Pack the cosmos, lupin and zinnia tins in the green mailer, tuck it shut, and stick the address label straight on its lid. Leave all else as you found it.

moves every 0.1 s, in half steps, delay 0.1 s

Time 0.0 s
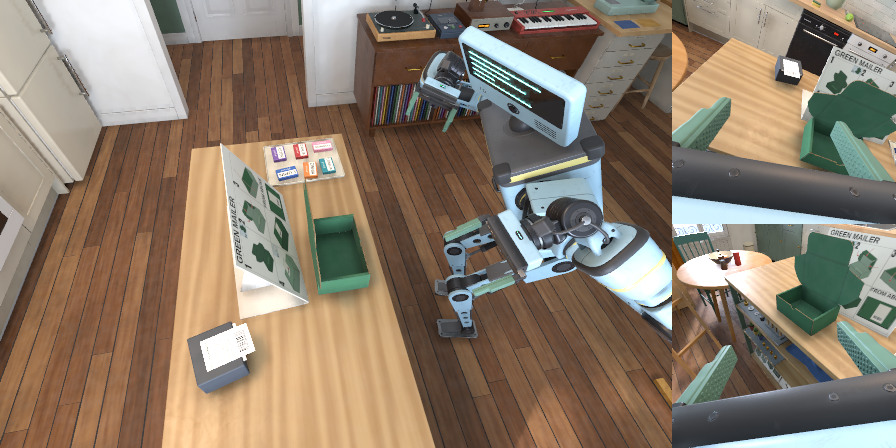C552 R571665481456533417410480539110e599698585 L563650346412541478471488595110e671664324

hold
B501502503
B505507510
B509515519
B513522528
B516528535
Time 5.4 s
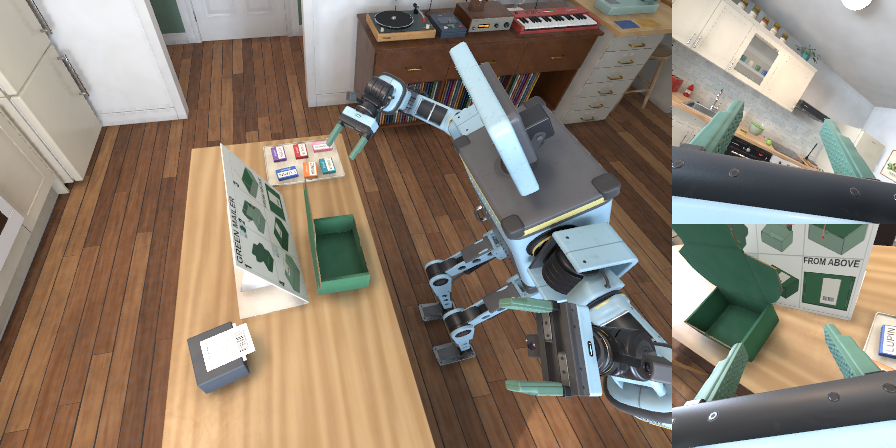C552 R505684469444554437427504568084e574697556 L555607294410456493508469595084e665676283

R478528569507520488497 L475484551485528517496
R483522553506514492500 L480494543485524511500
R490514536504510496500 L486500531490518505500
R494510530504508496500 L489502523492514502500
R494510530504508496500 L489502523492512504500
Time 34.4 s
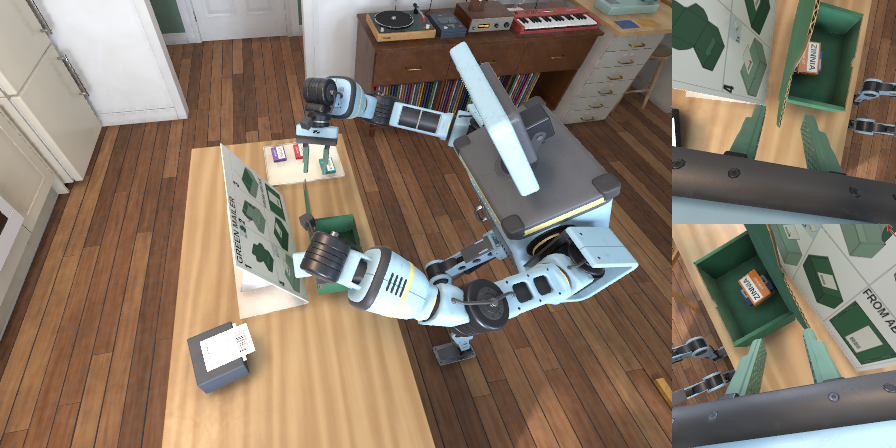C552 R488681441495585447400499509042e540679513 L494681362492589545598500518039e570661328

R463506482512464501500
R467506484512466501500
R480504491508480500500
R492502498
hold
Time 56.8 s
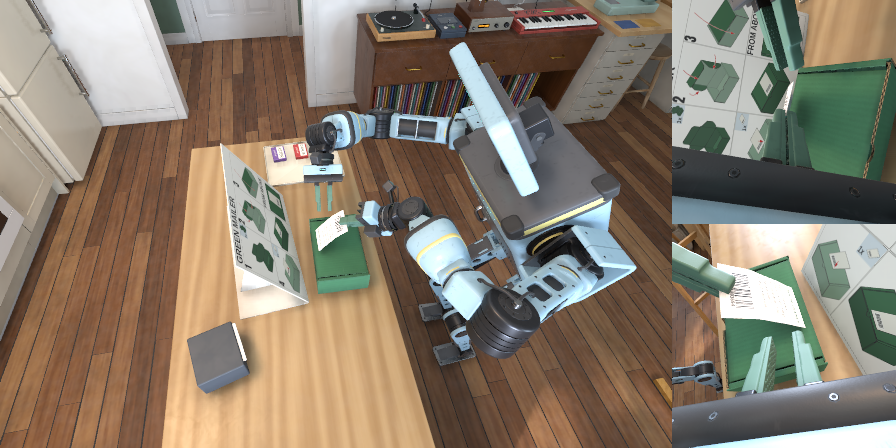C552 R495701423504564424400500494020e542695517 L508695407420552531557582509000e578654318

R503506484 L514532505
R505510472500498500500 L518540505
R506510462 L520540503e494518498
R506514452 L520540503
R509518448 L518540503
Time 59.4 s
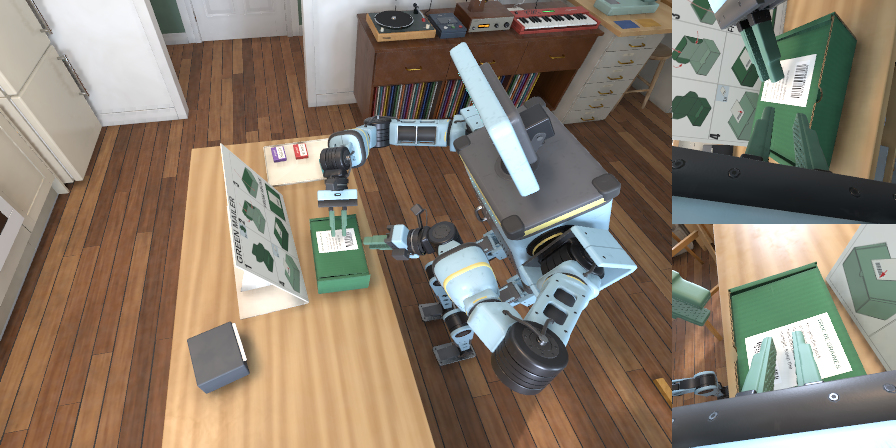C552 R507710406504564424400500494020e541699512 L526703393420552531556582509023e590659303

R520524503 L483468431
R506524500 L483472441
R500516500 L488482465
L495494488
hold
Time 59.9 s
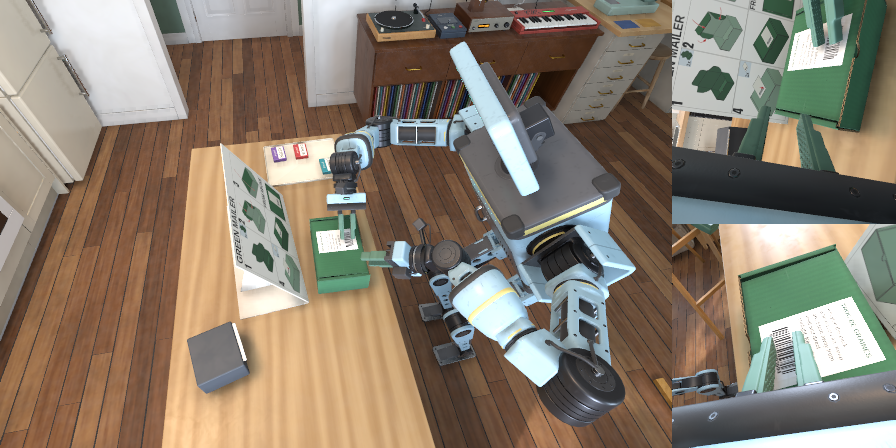C552 R512714407504564423400499494020e543702515 L523696377420552531557582509030e604659293

hold
hold
hold
R498474506502502498503 L493480480500500500503
R495444516502504498522 L484462459500500500518e533498484
R490432534500508500500 L484460457e529504485
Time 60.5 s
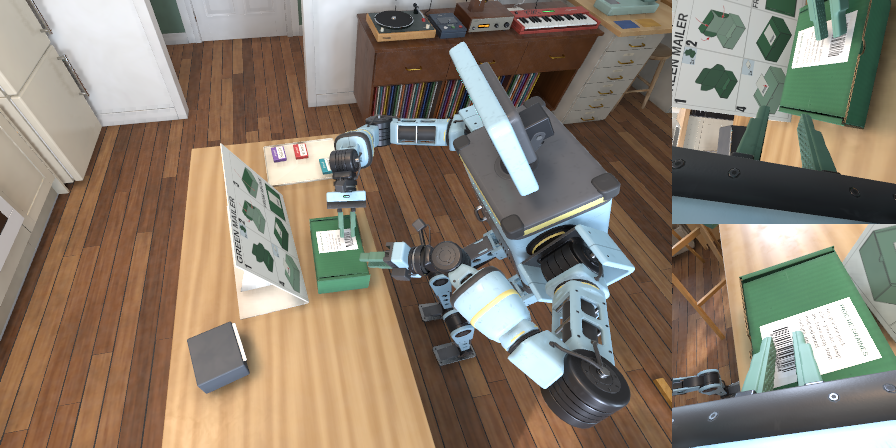C552 R512711408504564424400500495027e543701515 L522693374420552531557582509039e606659292

R487448555500512500526 L488470469500500500517
R483454567500514500500 L487476475
R480458569500514500525 L487476477500500500518
R483456567500514500500 L489478475
R485460563500514500500 L491480478
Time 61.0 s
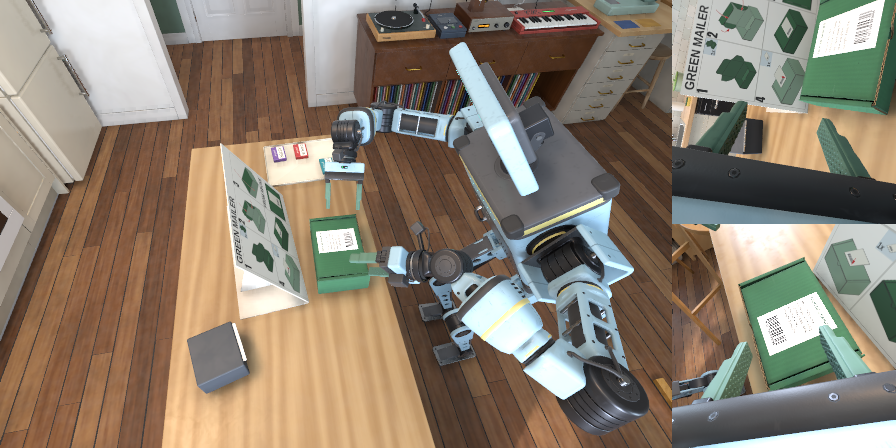C552 R508697424495564423400500506080e546694525 L518685366421552531557582508080e611659290

R490474540 L495488486
hold
R498500500 L498500498
hold
hold
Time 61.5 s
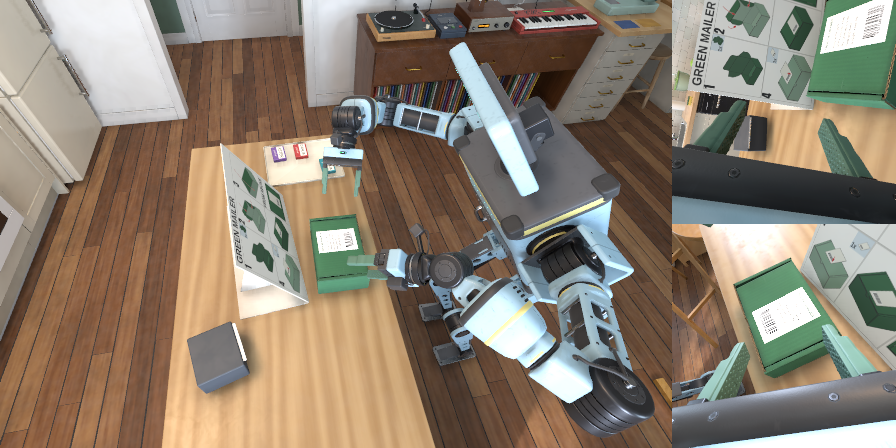C552 R506692431491564424401500511080e548692530 L517683363421552531557582509080e613658289

hold
hold
hold
hold
hold
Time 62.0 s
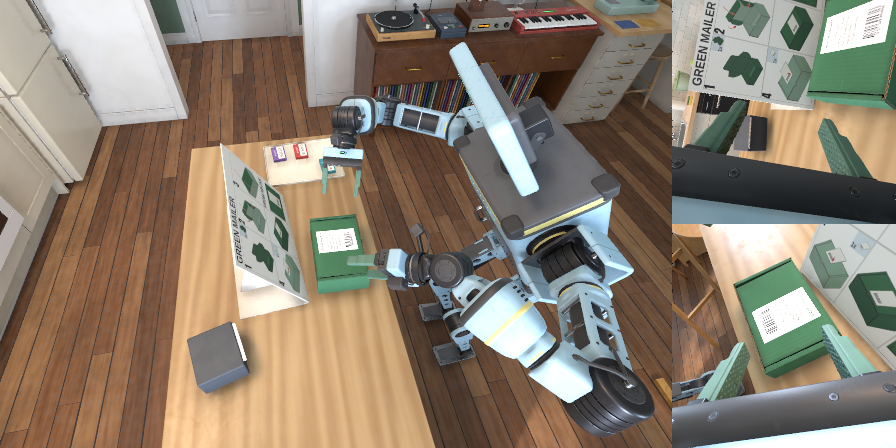C552 R506692431491564424401500511080e548692530 L517683363420552531557582509080e613658289

hold
hold
hold
hold
hold
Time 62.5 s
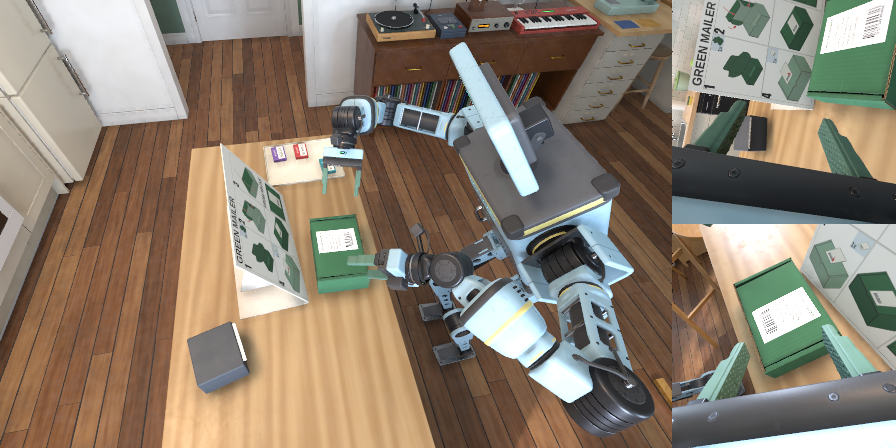C552 R506692431491564424401500511080e548692530 L517683363420552531557582509080e613658289

done
